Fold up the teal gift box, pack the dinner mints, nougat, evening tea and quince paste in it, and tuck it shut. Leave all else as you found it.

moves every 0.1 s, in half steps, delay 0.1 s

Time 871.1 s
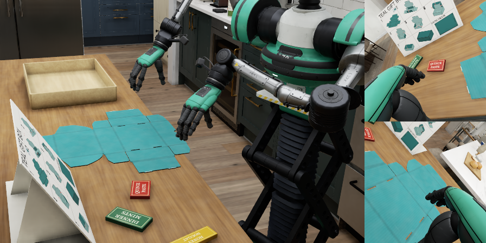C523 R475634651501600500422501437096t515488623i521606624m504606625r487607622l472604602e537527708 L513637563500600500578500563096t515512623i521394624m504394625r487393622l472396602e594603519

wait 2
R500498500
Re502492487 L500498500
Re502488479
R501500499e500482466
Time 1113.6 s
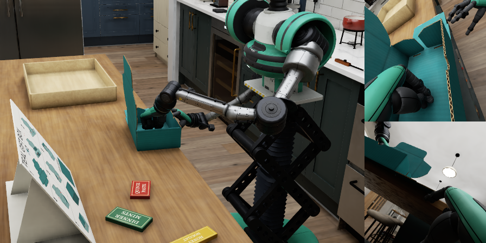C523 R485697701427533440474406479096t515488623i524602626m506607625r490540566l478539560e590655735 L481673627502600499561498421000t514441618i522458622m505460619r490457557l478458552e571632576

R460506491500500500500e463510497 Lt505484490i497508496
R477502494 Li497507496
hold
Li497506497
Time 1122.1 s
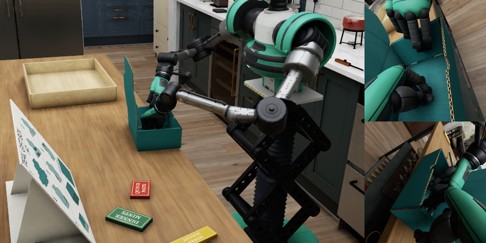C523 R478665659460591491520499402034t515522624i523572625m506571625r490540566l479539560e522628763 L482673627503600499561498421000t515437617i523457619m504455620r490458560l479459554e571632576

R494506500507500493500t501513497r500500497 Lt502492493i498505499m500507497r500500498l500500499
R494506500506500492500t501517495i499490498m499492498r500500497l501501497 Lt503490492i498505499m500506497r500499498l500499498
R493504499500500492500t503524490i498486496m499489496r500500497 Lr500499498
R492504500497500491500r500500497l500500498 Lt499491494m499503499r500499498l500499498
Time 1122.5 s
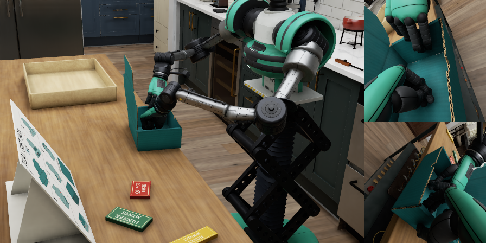C523 R478666660466594495521502402018t516533622i524567625m506566623r490540562l479540556e520628761 L482673627502600499561498421000t519435615i523458620m505459618r490458558l478459553e571632576

R489504503496500490500t503526489i498483495m500487496r500500497l500500498 Lt500491494i497505498
R489504503494500489500t503526489m500486495l500500498 Lt500492494
R489504503493500490500i498483495r500501498l500501498 Lt500493495i497505499m499502499
R490502504493500490500t502526489m499486495r500501498l500501498 Lt499497498i498503499m499500500r499499498l500499499
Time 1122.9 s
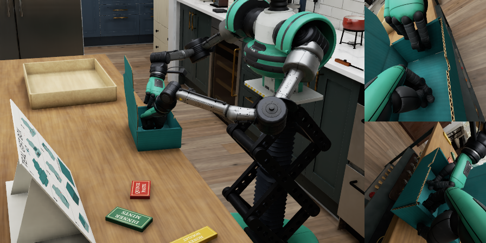C523 R477666660474596491521496402015t516534622i524565625m507565624r490540559l479540553e520628761 L482673627502600499561498421000t518435615i523458620m505459619r490457557l478458551e571632576

R490502504494500491500 Lt497503503i499500500m499496502l500499498
R491502503497500494500 Lt497509506i501497500m499493503r500499498
R493502501i497482494m499485494r499501499l500501499 Lt498517509i503493502m500490505r500499498l500499498
Lt498518507m500490504r500500501l501501501
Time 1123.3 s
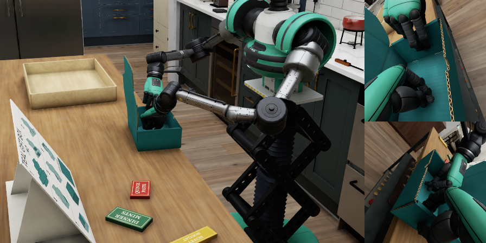C523 R477666660479597487521492403015t516536622i524566625m506565624r490541557l478541551e520628761 L482673627503600499561498421000t515436617i523457620m505457619r490456554l478457549e571632576

Lt498518507m500491504r500502504l501502503
Rt503524490r500502499 Lt499510504i501498502m500496502r500502505l501503505
Lt501492495i498506499m500505498l501501503
Lt502489491i497507498m499507496r499500500l501500500
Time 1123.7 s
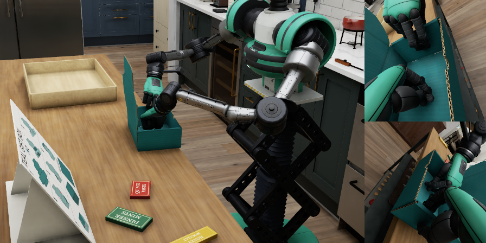C523 R477666660479597487521492403015t516535622i523565625m506565624r490542556l478542551e520628761 L482673627502600499561498421000t515436617i523457620m505456620r490458558l478459552e571632576

R494502503496502499500 Li497506498m500506497r500499498
R494502503490502498500 Lt502491493i497505498m499504498l500499498
R494502503486500497500 Lm499503499r500499498
R493500504483500497500 Lt500492496i498505498m499502499
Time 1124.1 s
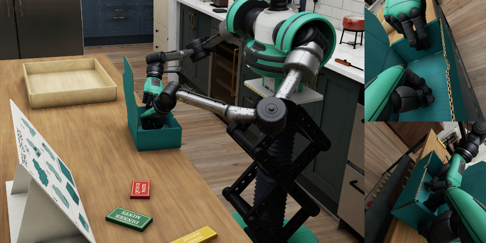C523 R477666660480596483521487403014t515535622i523565625m506565624r490543556l478542551e522629763 L482673627502600499561498421000t518434615i523458620m505460618r490457557l478459552e571632576

R493500504482500496500 Lt498501502i500501499m499497501r500499498l500499498
R494500503482502496500 Lt496509507i501498501m499493503r500499498
R496500501480502497500t503525489i499482493m500483492 Lt495515508i502495502m498490504r500499498l500499498
R496498501480500497500 Lt497522507i503492503m499488505r500500499l500499500
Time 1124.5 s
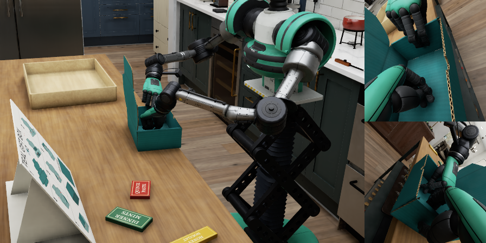C523 R477666661483594471520475405007t515538621i522560624m506561624r490543556l478542551e526630765 L482673627503600499561498421000t515436618i523458620m505458619r490456555l478458550e571632576

R497498500482500496500t502523490i499488496m499487494 Lt498516506i502494503m499492504r500502504l501502504
R499498499483500497500 Lt500504501i500500501m500501500r500502505
R499498499489500497500 Lt502488492i498506499m499508496r500501503
Lt503488491r500499499l500500499
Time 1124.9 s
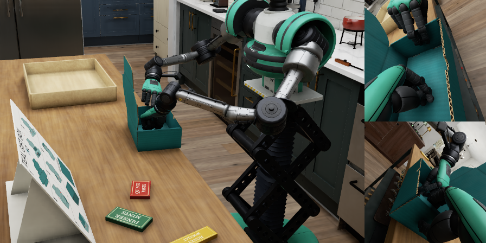C523 R477665661485590460520463409004t515540622i524557624m506560624r490543556l478542551e528632766 L482673627503600499561498421000t515437617i522458619m504456620r490458559l479459553e571632576

Rm500485492 Lm499506497
Lt499491494m499504499r500499498l500499499
Lt500491494l500499499
Lt501492494i497505499
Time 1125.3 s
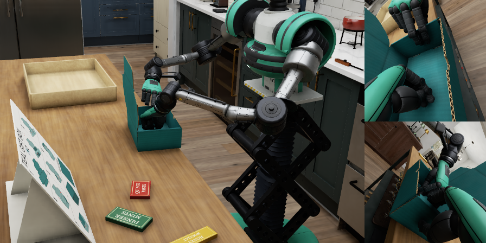C523 R476665661486590459520462409004t516540622i524557624m508560624r490543556l478542551e528632766 L482673627503600499561497421000t517436616i523458620m505459619r490457557l478459552e571632576

Lt501493495i497504500m500502499
Lt501492495i498504498m499502498
Lt500497499i500502498m499498500r499499498l500499499
Lt497506505i501499499m499493503l500499498
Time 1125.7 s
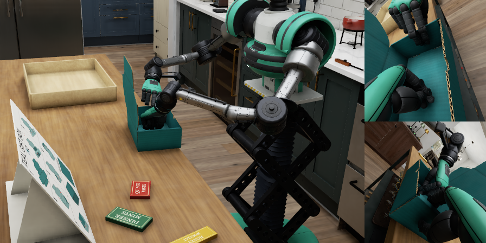C523 R476665661485590459519462409004t516539622i524557624m508560624r490543556l478542551e528632766 L482673627502600499561498421000t518436616i523458621m505460618r490457556l478458551e571632576

Lt496509506i501497500m499492503r500499498
R499498496503500503500t502519492i497490496m498487493 Lt498517507i503493502m499490504r500499498l500499498
R499498496511500503500t502516493i497491496m498488494 Lt499516507i502494503m500492504r500501502l501501502
R500498494518500504500t502514495i498492497m498489495 Lt500504502i500500501m500499501r500502504l501502504
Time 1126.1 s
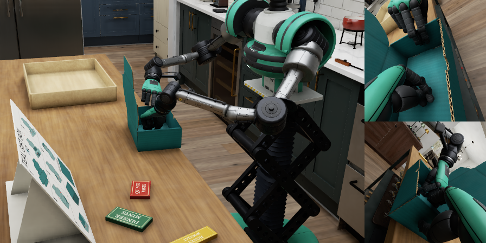C523 R476665661485591461520464409004t516539622i523557624m508560624r490543556l478542551e527631766 L482673627503600499561498421000t515436617i523457619m504455619r490456554l477457549e571632576

R500498492523500506500t501513495i499493497m498490495 Lt502493495i499505499m500504498
R499500493524500504500t501512495 Lt502497497i499503500m500503499r500500501
R499500493525500503500i499495498m499492496 Lt502500499i499501502m500499502
R499500493525502506500t501512496 Lt505489492i497505499m500503499
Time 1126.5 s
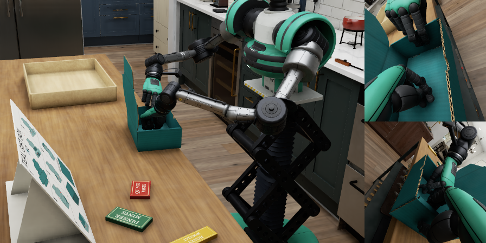C523 R477665661481596477521481404004t516538622i523557624m506559623r490543556l478542551e522629763 L482673627502600499561498421000t514436617i523458620m504458618r490458558l478459553e571632576

R499502496523502506500 Lt504489492m500504498r500500499l500500499
R499508496518500504500t501514496 Li497506498m500505497l500499499
R497516497513500502500 Lt501496497i498505499m500501501
R497522500508500500500 Lt502494495i497506498m500501500l501500500
